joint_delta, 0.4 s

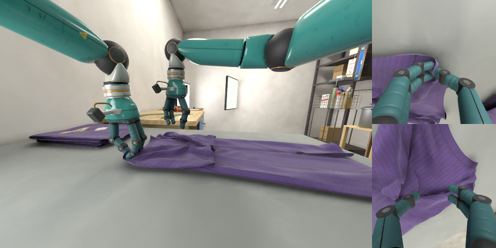R joints 102 62 -61 86 87 -96 36, 591 -223 94, 5 -1 -100, 98 18 5, 56, tips 0 -37 146, 12 36 147, -12 36 147. L joints 127 30 -100 78 -71 66 116, 533 -57 31, 2 -9 -100, 69 72 -5, 0, tips 0 5 142, 12 -7 144, -12 -7 144. Torso joints 386. Base. Head -28 10. Camera 178 -44 167, 87 -46 -17, -47 -88 0

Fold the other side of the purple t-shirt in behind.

R518454494396474516335501t500500500i500501500m500500500 Lt500477486i500520490m500520490 B500500500 E501500
